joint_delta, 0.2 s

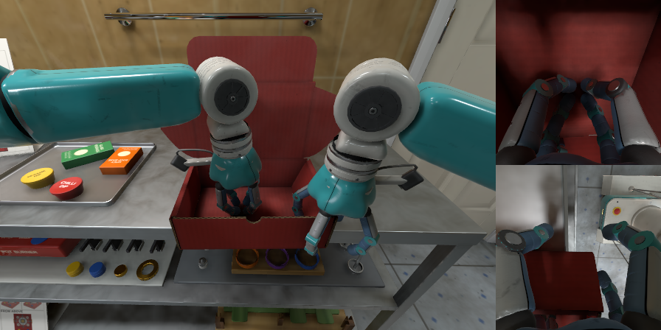R joints 36 25 -48 106 43 -105 -72, 378 -127 780, 2 0 -100, -72 70 -2, 71, tips 0 -43 123, 42 0 123, 0 41 123, -48 0 123. L joints 58 15 -64 80 55 -84 -64, 442 12 776, 6 -8 -100, 70 72 -2, 14, tips 0 13 123, 12 0 123, 0 -14 124, -13 0 123. Torso joints 445. Base. Head 0 34. Camera 163 0 1056, 83 0 -56, 0 -100 0

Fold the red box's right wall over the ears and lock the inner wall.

R511506487495512512513498t500504500i498500500m500499500r501500500 L488496490483494515493499t500502501i533500507m500503499r500500500 B500500500
